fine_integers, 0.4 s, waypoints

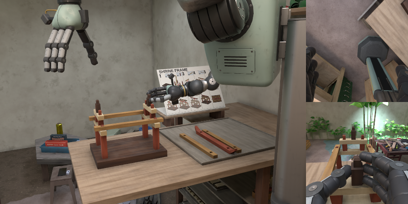R 518 -248 253, 70 70 -14, 71 -70 9, 15, tips 0 -16 144, 23 13 145, 0 16 147, -23 14 146. L 429 315 485, 0 0 -100, 0 -100 0, 126, tips 0 76 145, 23 -74 147, 0 -74 147, -23 -74 147. Base. Camera -117 880 559, 47 -85 -24, -88 -48 -3
51752,-24826,25324,-18952,-8789,-17017,1456,0,-1640,14401,2303,1294,14538,0,1586,14664,-2303,1424,14614,42912,31524,48548,31414,7,-35,12610,0,7574,14486,2303,-7409,14653,0,-7409,14653,-2303,-7409,14653,0,0,0

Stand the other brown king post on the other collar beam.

51753,-24822,25158,-18955,-8788,-17015,1644,0,-1739,14400,2303,1408,14544,0,1695,14668,-2303,1539,14624,42895,31536,48549,31418,7,-34,12610,0,7575,14485,2303,-7410,14652,0,-7410,14652,-2303,-7410,14652,-16,7,1
